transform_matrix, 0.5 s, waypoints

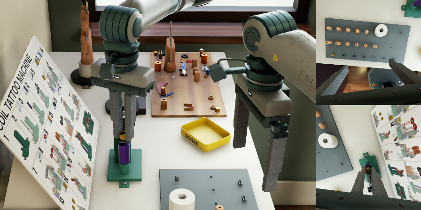R 729 -45 120, 0 0 -100, 77 -64 0, 18. L 527 196 178, 0 0 -100, 0 -100 0, 128. Base. Camera 914 925 767, -23 -83 -50, -97 25 1
right matrix: 0.639 0.769 -0.003 0.729 0.769 -0.639 -0.003 -0.045 -0.005 -0.001 -1.000 0.120; gripper: 0.018
left matrix: 1.000 0.001 -0.002 0.527 0.001 -1.000 0.000 0.196 -0.002 0.000 -1.000 0.178; gripper: 0.128
base: 0.000 0.000 0.000

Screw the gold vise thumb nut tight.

right matrix: 0.490 0.872 -0.002 0.729 0.872 -0.490 -0.004 -0.045 -0.005 0.000 -1.000 0.120; gripper: 0.033
